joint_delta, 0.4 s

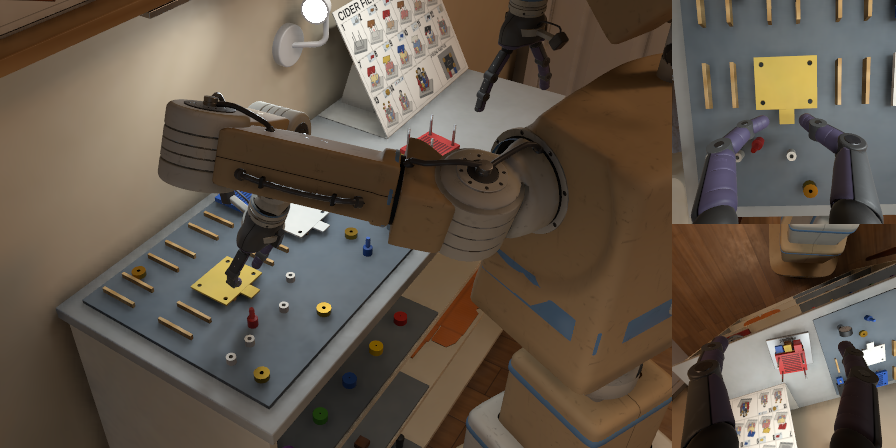R joints 132 10 -116 95 -69 38 84, 387 -133 267, 0 0 -100, 0 100 0, 126, tips 0 -74 146, 0 74 147. L joints 105 50 -124 113 -63 -21 -95, 415 380 71, 31 15 -94, 43 -90 0, 35, tips 0 26 146, 0 -25 147. Torso joints 503. Base. Camera -420 719 871, 67 -41 -62, -52 -85 0

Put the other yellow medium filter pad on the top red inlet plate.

R502500501499499502499500 L421487514458544457468499t500500500i500500500 T498 B500500500
